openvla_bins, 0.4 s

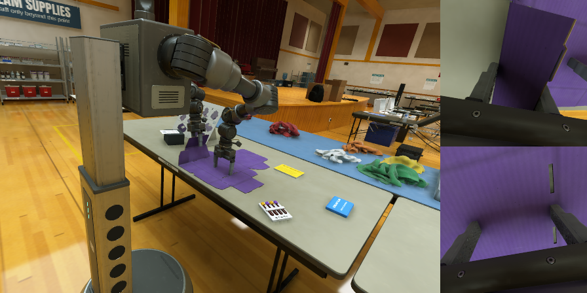R 14 118 1183, -10 94 34, 70 31 -64, 100. L -131 -14 1293, 5 98 19, 71 9 -70, 44. Base. Camera 1319, 11 -94 -33

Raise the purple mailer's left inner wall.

128 128 128 128 128 128 232 149 126 106 149 122 148 101 128 128 128
